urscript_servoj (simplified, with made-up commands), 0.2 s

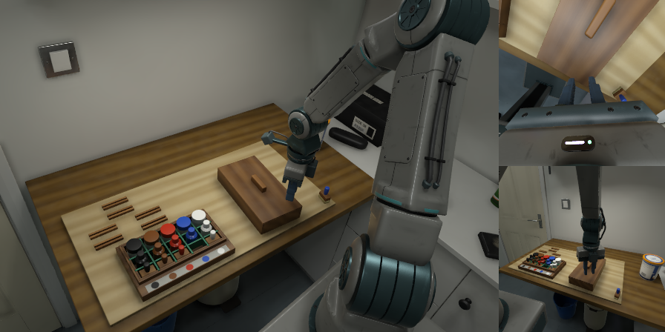R joints 58 32 30 127 -34 29 -30, 395 -208 105, 0 0 -100, 49 -87 0, 25. Torso joints 566. Base. Camera -8 389 787, 52 -55 -65, -67 -74 9
servoj([1.0067, 0.5624, 0.5293, 2.2148, -0.5913, 0.5025, -0.5231])
rq_move(196)
set_torso([0.566])
set_base([0.000, 0.000, 0.0000])

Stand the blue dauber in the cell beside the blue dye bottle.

servoj([1.1530, 0.6186, 0.5694, 2.1310, -0.6260, 0.5609, -0.7871])
set_base([0.000, 0.000, 0.0002])
